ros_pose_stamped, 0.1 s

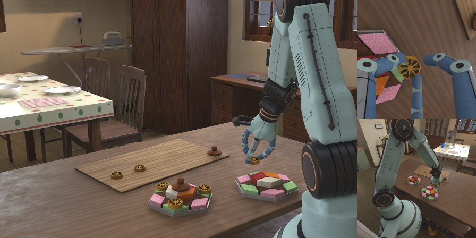R -372 -360 78, -12 -40 -91, -97 -17 20, 37, tips 0 -29 147, 19 11 145, -24 15 146. Base. Camera 846 243 551, -78 -57 -25, -59 81 -1
pose: {position: {x: -0.3725, y: -0.3600, z: 0.0783}, orientation: {x: 0.760, y: -0.615, z: 0.081, w: 0.195}}
gripper: {position: 0.0371}
thumb: {thumb_x: 0.0000, thumb_y: -0.0291, thumb_z: 0.1465}
index: {index_x: 0.0188, index_y: 0.0110, index_z: 0.1447}
middle: {middle_x: -0.0243, middle_y: 0.0153, middle_z: 0.1464}
base: {forward: 0.0000, left: 0.0000, turn_left: 0.000}

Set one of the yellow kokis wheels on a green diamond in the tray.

pose: {position: {x: -0.3776, y: -0.3415, z: 0.0703}, orientation: {x: 0.760, y: -0.616, z: 0.078, w: 0.192}}
gripper: {position: 0.0224}
thumb: {thumb_x: 0.0000, thumb_y: -0.0257, thumb_z: 0.1458}
index: {index_x: 0.0186, index_y: 0.0110, index_z: 0.1447}
middle: {middle_x: -0.0203, middle_y: 0.0096, middle_z: 0.1445}
